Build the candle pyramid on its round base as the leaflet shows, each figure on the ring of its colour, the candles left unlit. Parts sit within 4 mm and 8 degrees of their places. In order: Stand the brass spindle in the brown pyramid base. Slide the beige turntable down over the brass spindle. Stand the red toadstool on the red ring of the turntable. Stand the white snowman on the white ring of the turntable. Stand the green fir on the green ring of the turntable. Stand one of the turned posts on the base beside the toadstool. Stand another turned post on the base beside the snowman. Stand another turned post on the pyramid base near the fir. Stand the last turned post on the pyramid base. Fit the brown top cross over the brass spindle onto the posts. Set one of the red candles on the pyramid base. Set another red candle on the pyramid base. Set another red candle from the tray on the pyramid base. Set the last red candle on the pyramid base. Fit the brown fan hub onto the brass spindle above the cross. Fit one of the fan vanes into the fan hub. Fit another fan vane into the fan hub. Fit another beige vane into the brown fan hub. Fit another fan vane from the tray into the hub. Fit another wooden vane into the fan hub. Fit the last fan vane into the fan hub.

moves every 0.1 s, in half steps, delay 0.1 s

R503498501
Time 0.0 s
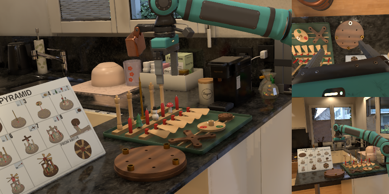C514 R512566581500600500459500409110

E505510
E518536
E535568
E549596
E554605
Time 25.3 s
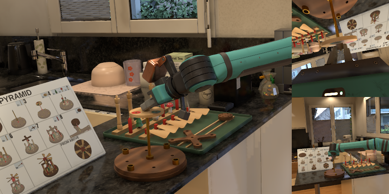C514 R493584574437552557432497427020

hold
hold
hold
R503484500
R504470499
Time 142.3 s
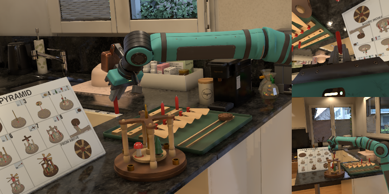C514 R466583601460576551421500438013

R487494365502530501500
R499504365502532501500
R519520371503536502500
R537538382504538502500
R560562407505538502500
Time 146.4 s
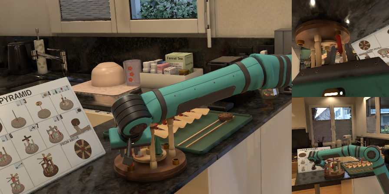C514 R479613555489571570401500484030

hold
hold
hold
hold
R504476488
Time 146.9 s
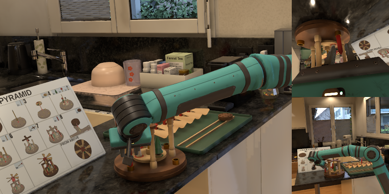C514 R479613555489571569401500484030

R506452477
R507422471
R503404482498498502500
R497394518498492502500
R495394556498488500504
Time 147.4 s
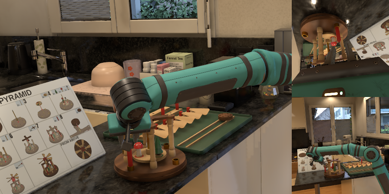C514 R479600551488572569401500483030

R497408595500486500500
R500426616500482500500
R507448631500480502500
R512464637498478499500
R517478639500478500500
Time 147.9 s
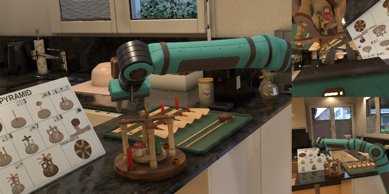C514 R479583574479572566405500470034

R523490640500478500500
R529502639499478502500
R533508639499476502500
R539516636499476502500
R540522634502476501500
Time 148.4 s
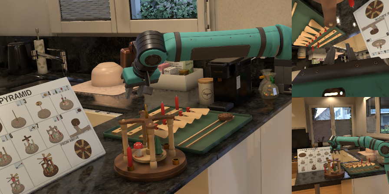C514 R484582606468573560411500454034

R544528632502478501500
R545532632502478501500
R548536629499478502500
R550538628499478502500
R550542626502480501500
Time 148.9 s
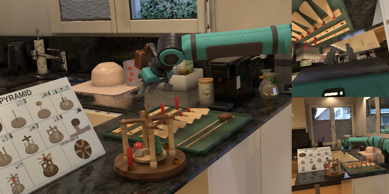C514 R493589636458573554421500438034

R550544626502480501500
R548546624502480501500
R550546623501480501500
R549550621501480501500
R548552617501482501500
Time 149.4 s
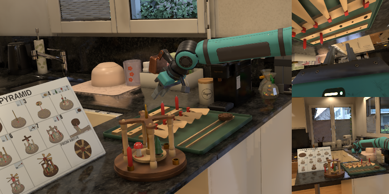C514 R504600664449572546432499426034

R540548609501484501500
R531542591501488502500
R519532566503492500500
R509524541503496500500
R504512519
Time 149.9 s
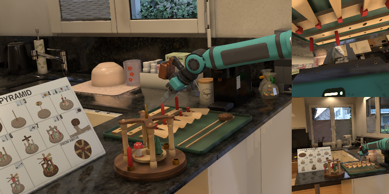C514 R511611686443571541441499419034

hold
hold
R500496497
hold
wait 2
R500498497
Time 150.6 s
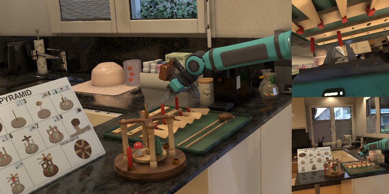C514 R511612687443571541441500419034

R499498496
hold
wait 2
R498504501500498500500
R492514506
R485524511
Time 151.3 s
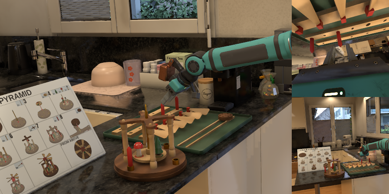C514 R511612687443571541441500419034

R481530514
R484528512
R487520509501498502500
R495508503
hold
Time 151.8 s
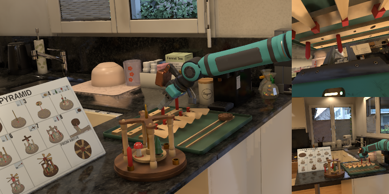C514 R507618690443571541442500419034

hold
hold
R502498499500500500476
hold
hold
hold
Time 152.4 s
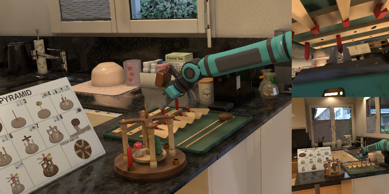C514 R507619690442571541442500418013

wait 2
R502468499
R502438499
R503420498
R502426496
R500450497
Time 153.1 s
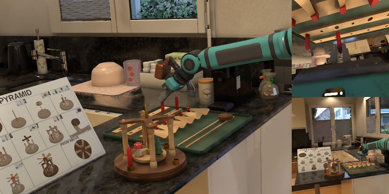C514 R507609690442571541442500418013

hold
hold
hold
hold
R501492484500498500500
R500486466500494500500
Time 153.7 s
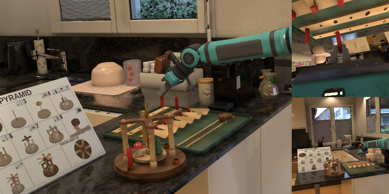C514 R507605690442571541442500418013

R500486427500486500500
R500490393500476500500
R499494367500470500500
R499494354498466501500
R499498349498464501500
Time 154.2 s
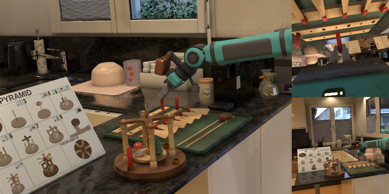C514 R506603669437571532455500411013

R499498346498462501500
R500498345498460501500
R501498346498462501500
R502498346498462501500
R501500347498462500500
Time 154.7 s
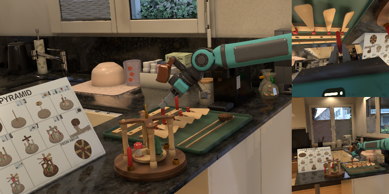C514 R506603638430570514480500402013

R502500346498462500500
R503504349498464498500
R502506364498470498500
R503510384498474498500
R502514418498482500500
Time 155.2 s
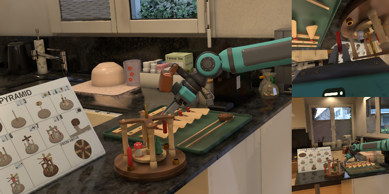C514 R506604602430571494509500400013

R504514448500488500500
R503508476
R501502490
hold
hold
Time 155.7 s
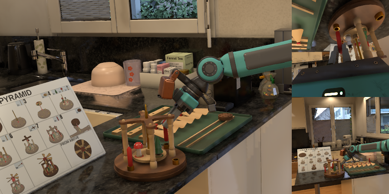C514 R506607592431571489516499401013

hold
hold
hold
R504498503
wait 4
R502500500
R502502500
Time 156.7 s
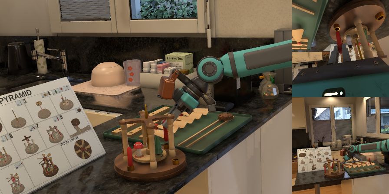C514 R506607593431571489516499401013

R502506500
R502508500
R502510498
R502510498
R502512498
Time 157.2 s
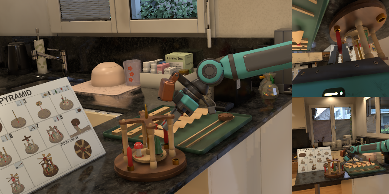C514 R506609593431571489516500401013

R502512500
R502512500
R502510500
R502510500
R502508500
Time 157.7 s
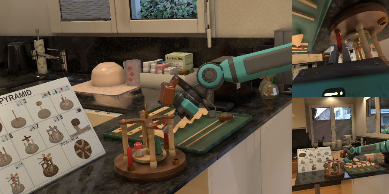C514 R506612593431571489516499401013

hold
hold
hold
R504498501500500500517
hold
hold
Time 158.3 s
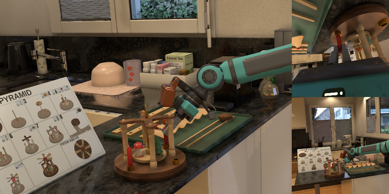C514 R506613593431571489516499401013

hold
hold
hold
hold
hold
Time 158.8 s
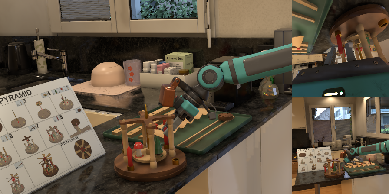C514 R506613593431571489516499401030

hold
hold
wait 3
R516476503
R529452507
R547426524500502502500
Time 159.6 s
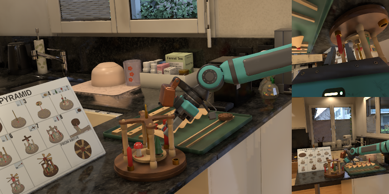C514 R507613593431571489516499401030

R556418543500506502500
R552428581500514502500
R544450614500522502504
R533476641500528502500
R527494653500530502500
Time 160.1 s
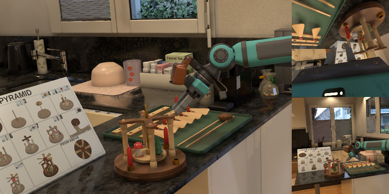C514 R518597606429570493509499400031

R521508657502532500500
R519516658502534500500
R516520657502534500500
R516522657502534500500
R516524655502534500500
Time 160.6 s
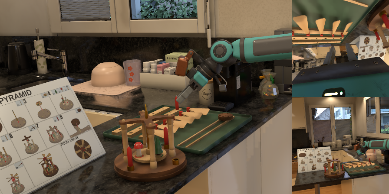C514 R522599641429570510484499401034

R516526656502534498500
R517524657501534498500
R517526656501532497500
R516526654502532499500
R513526651502530499500
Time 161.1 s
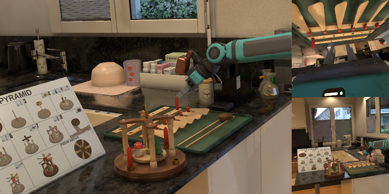C514 R526604676435571528460499408034

R511524640502528499500
R506524622502522499500
R502522588503516501500
R497520554503510501500
R497510524
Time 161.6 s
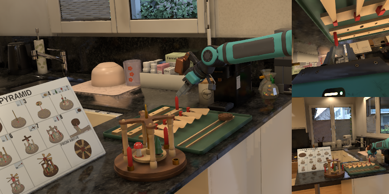C514 R528610706442571539444499417034

R497502507
hold
R500498497500500500500
hold
R500500500
R497506502
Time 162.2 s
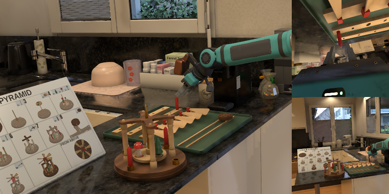C514 R527612709442571541442500419034

R492514506
R484524509
R481528511
R483526510
R489518508
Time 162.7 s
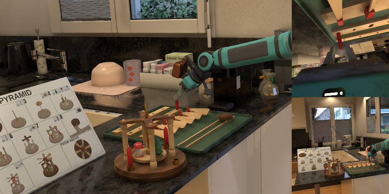C514 R525616711442571541442500419034

R493510505
hold
hold
hold
R502496496499500498476
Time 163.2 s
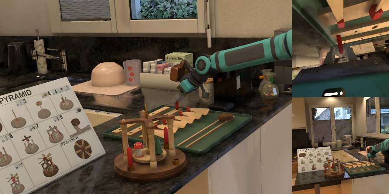C514 R523619713442571541442500419034

hold
hold
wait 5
R500496497
R499496496
hold
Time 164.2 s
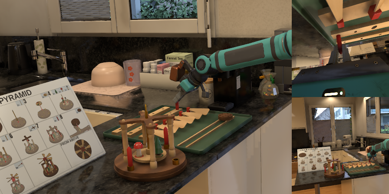C514 R523619713443571541442500419013

hold
hold
R500468497
R500438497
R503420498
R503426498
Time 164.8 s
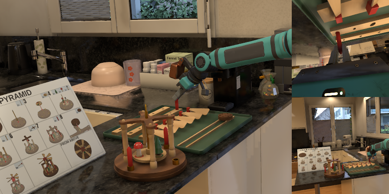C514 R523614712443571541442500419013

R502452499
hold
hold
hold
hold
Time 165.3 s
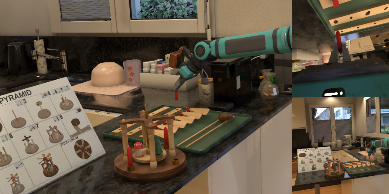C514 R523605712443571541442500419013

R502492482501498502500
R504488460501496502500
R509484420501490502500
R513486386501484502500
R515490359501480502500
R516494347500480500500
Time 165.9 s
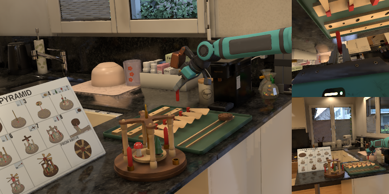C514 R524603701440571538446500416013

R516498344500480500500
R517498344499478498500
R516498343499478498500
R516498342499478498500
R514498341498478501500
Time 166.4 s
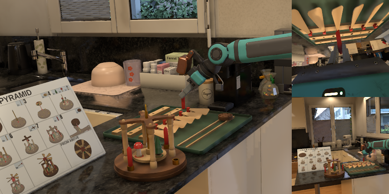C514 R527603666435570529460501408013

R513498342497478499500
R512498343497478499500
R508498342499476498500
R505498341498476499500
R500498341498476499500
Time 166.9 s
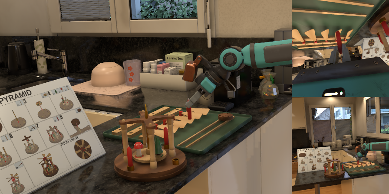C514 R530603630432571517476501403013

R494500342498476498500
R491500341498476498500
R483500341498476500500
R475500344498474500500
R460502346498474500500
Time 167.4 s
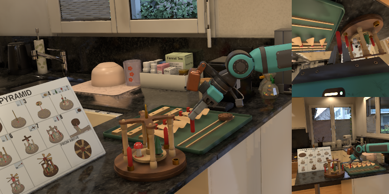C514 R528603595430572505494501400013

R451504353498474500500
R440508371498476500500
R438512394498480502500
R446514429498486502500
R463516457
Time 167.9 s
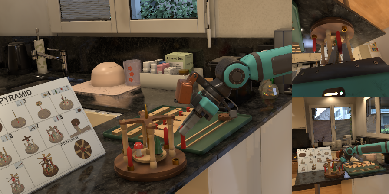C514 R517605564431572492512501401013

R480510481500496502500
R493502493
R500498500500498500500
hold
hold
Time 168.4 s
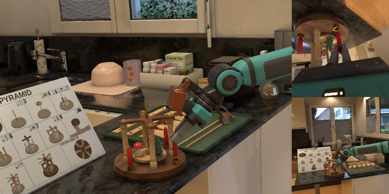C514 R512607558430571489516501401013

hold
R502498500
R502502500
R502506500
R502508498
R504510499
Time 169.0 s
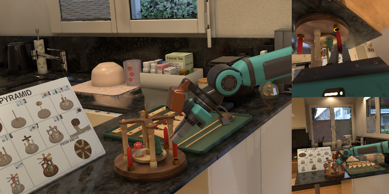C514 R512608559431571489516500401013

R504512501
R504512501
R502512500
R502512500
R502512498
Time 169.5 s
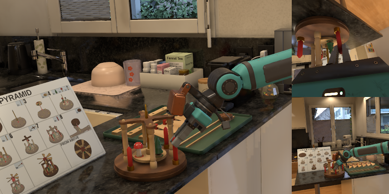C514 R512611559431571489516501401013

R502510498
R502508498
hold
hold
hold
